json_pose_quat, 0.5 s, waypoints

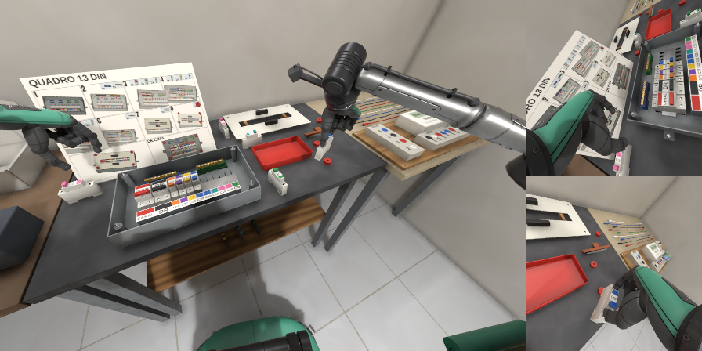R 541 -268 142, 0 0 -100, 70 -72 0, 23, tips 15 21 124, 15 73 125, 6 45 62, -10 42 56, -22 42 51. L 524 355 152, 0 0 -100, -82 58 0, 34, tips 15 -13 124, 15 -81 125, 6 -43 74, -10 -41 66, -21 -39 59. Base. Head -9 38. Camera 144 -14 425, 69 -12 -72, -15 -99 2
{"right": {"position": [0.541, -0.268, 0.142], "rotation": [0.000, 0.927, 0.375, 0.000], "gripper": 0.023, "thumb": [0.015, 0.021, 0.124], "index": [0.015, 0.073, 0.125], "middle": [0.006, 0.045, 0.062], "ring": [-0.010, 0.042, 0.056], "little": [-0.022, 0.042, 0.051]}, "left": {"position": [0.524, 0.355, 0.152], "rotation": [0.000, 0.461, -0.887, 0.002], "gripper": 0.034, "thumb": [0.015, -0.013, 0.124], "index": [0.015, -0.081, 0.125], "middle": [0.006, -0.043, 0.074], "ring": [-0.010, -0.041, 0.066], "little": [-0.021, -0.039, 0.059]}, "base": [0.000, 0.000, 0.000], "head": [-0.155, 0.665]}

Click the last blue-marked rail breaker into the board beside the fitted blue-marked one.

{"right": {"position": [0.530, -0.077, 0.142], "rotation": [-0.002, 0.788, 0.616, 0.001], "gripper": 0.008, "thumb": [0.016, 0.042, 0.119], "index": [0.018, 0.052, 0.120], "middle": [0.007, 0.044, 0.063], "ring": [-0.011, 0.042, 0.056]}, "left": {"position": [0.525, 0.355, 0.152], "middle": [0.006, -0.044, 0.074], "little": [-0.021, -0.039, 0.060]}, "head": [-0.154, 0.664]}
